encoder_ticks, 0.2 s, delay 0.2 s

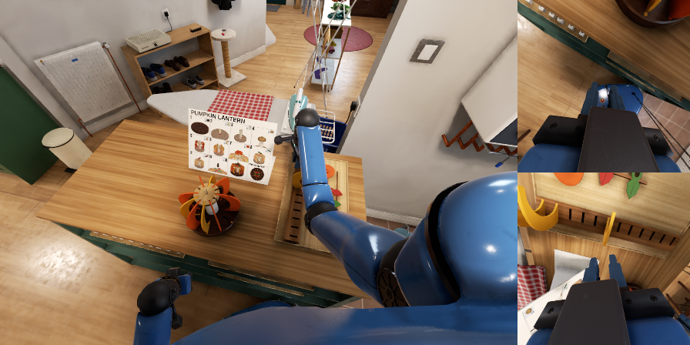R joints 14 30 84 0 -112 83, 591 -339 1064, 3 -1 -100, -99 11 -3, 22. L joints -10 -31 128 0 -74 0, 322 173 948, 37 -7 -93, -18 -98 0, 22. Torso joints 823. Base. Camera 101 -22 1740, 57 -18 -80, -30 -95 0
2203,2389,3006,2048,769,2987,22,1935,1690,3501,2049,1203,2046,22,823,0,0,2048

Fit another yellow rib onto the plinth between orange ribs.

2233,2388,2970,2047,781,3229,22,1935,1690,3501,2049,1203,2046,22,823,0,0,2048
